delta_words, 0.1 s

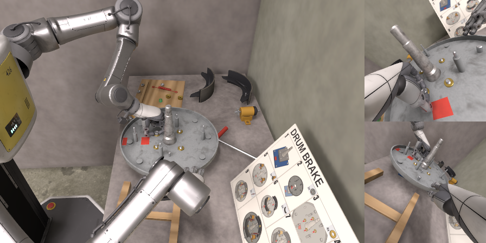R 19 723 467, 0 100 1, 13 -1 99, 39, tips 31 105 101, 29 155 105, 5 166 110, -19 156 105. L -97 726 766, 9 100 2, -96 9 -25, 5, tips 18 -37 119, 19 -67 121, 7 -48 68, -11 -46 60. Base. Camera 804, 0 65 76, 100 0 0

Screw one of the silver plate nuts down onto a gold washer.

R right 2 down 1 tipaway 0 close 1t500500500i500500500m500499500r500500501 L right 2 down 15 away 2 tipaway 0 close 5t502475491i505525488m500500500r500500500 B500500500
